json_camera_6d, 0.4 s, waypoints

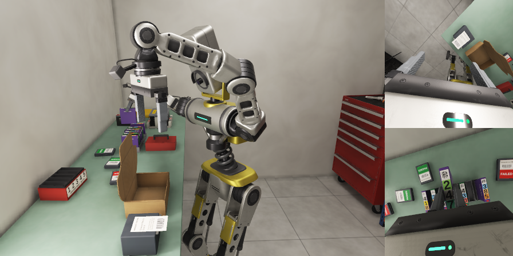R -428 -122 1705, -48 84 27, 0 -30 95, 21. L -106 -16 664, 3 95 30, -58 -23 78, 110. Base. Camera 635, -3 -95 -30
{"right": {"position": [-0.428, -0.122, 1.705], "rotation": [-0.880, -0.452, -0.146, -0.003, -0.303, 0.953], "gripper": 0.021}, "left": {"position": [-0.106, -0.016, 0.664], "rotation": [-0.813, 0.196, -0.548, -0.582, -0.228, 0.781], "gripper": 0.110}, "base": [0.000, 0.000, 0.000]}

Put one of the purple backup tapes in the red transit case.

{"right": {"position": [-0.469, -0.078, 1.569], "rotation": [-0.881, -0.455, -0.133, 0.009, -0.298, 0.954], "gripper": 0.012}, "left": {"position": [-0.106, -0.016, 0.664], "rotation": [-0.813, 0.195, -0.548, -0.582, -0.229, 0.781], "gripper": 0.110}, "base": [0.000, 0.000, 0.000]}
